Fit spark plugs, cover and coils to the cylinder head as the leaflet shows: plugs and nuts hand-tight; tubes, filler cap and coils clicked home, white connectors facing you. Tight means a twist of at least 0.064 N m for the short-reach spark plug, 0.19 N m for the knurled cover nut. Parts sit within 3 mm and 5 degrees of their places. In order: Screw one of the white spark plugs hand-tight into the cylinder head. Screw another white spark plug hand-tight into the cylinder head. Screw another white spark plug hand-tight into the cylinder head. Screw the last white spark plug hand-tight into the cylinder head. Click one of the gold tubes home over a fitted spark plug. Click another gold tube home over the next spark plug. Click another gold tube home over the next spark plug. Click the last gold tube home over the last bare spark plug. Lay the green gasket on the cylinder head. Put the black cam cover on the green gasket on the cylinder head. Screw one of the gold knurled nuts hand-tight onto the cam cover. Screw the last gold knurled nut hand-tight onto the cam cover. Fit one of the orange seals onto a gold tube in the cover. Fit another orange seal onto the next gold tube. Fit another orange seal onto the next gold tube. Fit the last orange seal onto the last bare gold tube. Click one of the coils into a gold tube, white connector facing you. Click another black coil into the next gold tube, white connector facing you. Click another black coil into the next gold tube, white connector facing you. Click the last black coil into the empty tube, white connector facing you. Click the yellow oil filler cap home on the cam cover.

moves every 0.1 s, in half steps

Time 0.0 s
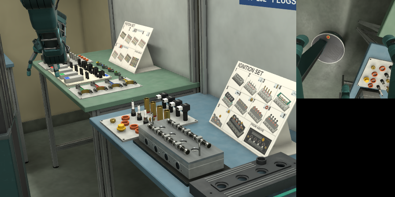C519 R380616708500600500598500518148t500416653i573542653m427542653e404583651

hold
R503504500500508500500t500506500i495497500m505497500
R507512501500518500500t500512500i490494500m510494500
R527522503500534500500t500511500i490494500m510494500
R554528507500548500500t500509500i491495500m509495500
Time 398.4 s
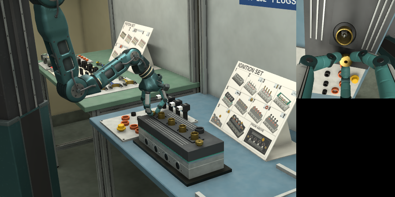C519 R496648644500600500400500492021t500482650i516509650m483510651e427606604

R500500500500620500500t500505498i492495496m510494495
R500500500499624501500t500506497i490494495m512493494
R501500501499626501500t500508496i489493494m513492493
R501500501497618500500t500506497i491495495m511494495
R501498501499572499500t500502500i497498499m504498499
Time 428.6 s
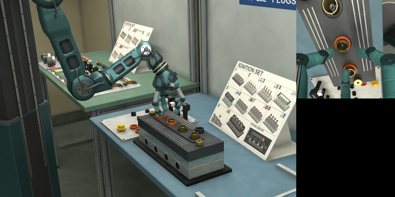C519 R509638624502600499404503528051t500466652i529517652m471517652e434605605

R436490601499486501500
R434508603500486503500
R436522599500486503500
R435538593500486503500
R438550590502488504500
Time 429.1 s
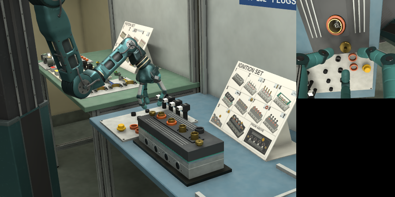C519 R492641650502600498401502515052t500465653i530517652m471517652e430605610

R438558587503488503500
R439564583503488503500
R441568579501488501500
R446566570501488501500
R461554551503490500500
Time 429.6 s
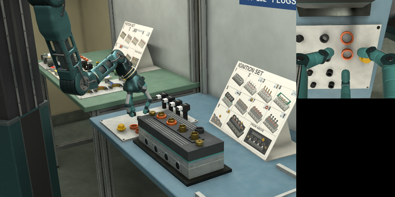C519 R477658672500600499400501505052t500465653i530517652m471517652e427604615

R476542532504492501500
R491522513
R497508503
R500500500500500500500
hold
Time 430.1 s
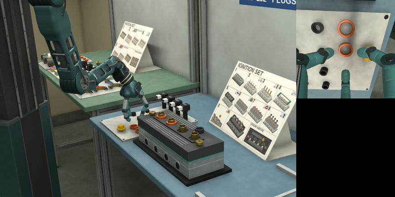C519 R474664676500600500400500501052t500465653i530517652m471517652e427604617

hold
R500524500
R501548499t500503500i498499500m502499500
R500556497t500505500i496498500m504498500
R500546500t500505500
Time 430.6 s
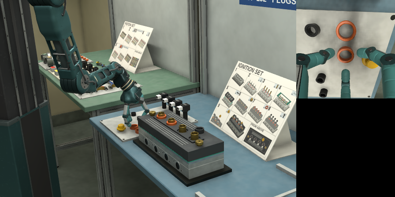C519 R474671676500600500400500501048t500468653i528516652m472516652e427604618

R500526500t500505500i496498500m503498500
R500510500t500505500i496498500m503498500
Rt500505500i496498500m503498500
Rt500505500i496498500m503498500
Rt500505500i496498500m503498500
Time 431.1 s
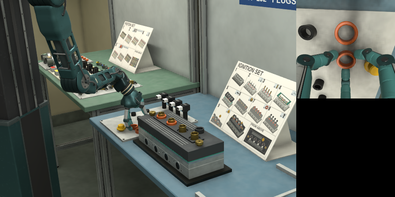C519 R474675676500600500400500501036t500476653i523513653m476514652e428603618

Rt500503499i497498499m503498499
R500496500t500509496i489494495m511494495
R501476499500504500500t500515493i482489491m518489491
R507450493501508501500t500516492i480489489m520489490
R520424472501512501500
R538408451499518501500
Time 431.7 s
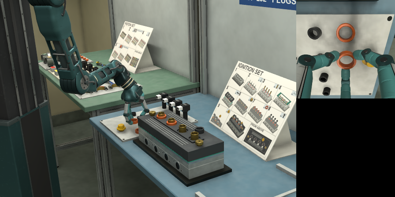C519 R476665674500600501400500506032t500478652i522513652m478513652e427604616

R550406432499520501500i481489490
R557410422499520501500
R561418414499520501500
R565426410499520501500
R569446400499520501500
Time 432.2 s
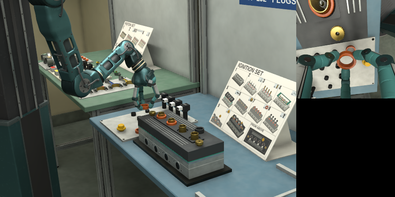C519 R490643653499600501403498524032t500478652i522513652m478513652e430605611

R571466391497520500500
R571482388497522497500
R572490387497522497500
R571498386497522497500
R572502387497520497500
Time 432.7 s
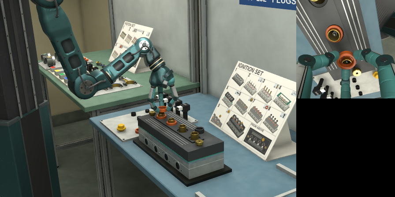C519 R508638624499600501409499542032t500478652i522513652m478513652e437604606

R570504390497520497500
R566506394499520499500
R549512418499518499500
R535516445499516499500
R516512474
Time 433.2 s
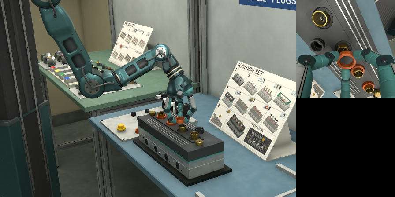C519 R522640601499600500417499556032t500478652i522513652m478513652e445602601

hold
Rt500514494i480490490m520490490
Ri480490490m520490490
Ri480490490m520490490
R501508499i480490490m520490490
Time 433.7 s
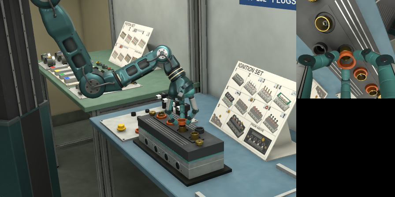C519 R522641600500600500418500557032t500478652i522512652m478513652e445602601

R503516497i480490490m520490490
R503520497i480490490m520490490
R500516500i480490490m520490490
R500510500i480490490m520490490
Ri480490490m520490490
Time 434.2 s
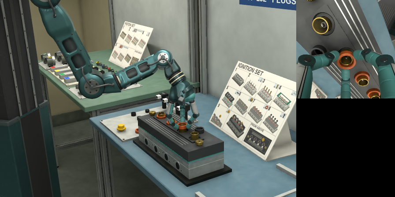C519 R523645600500600500418500557032t500478652i522513652m478513651e445602601

Ri480491490m520490490
Ri480491490m520490490
R500500500i480491490m520490490
R499506501i480491490m520490490
R499512501i480491490m520490490
R499514501i480491490m520490490
R500512500i480491490m520490490
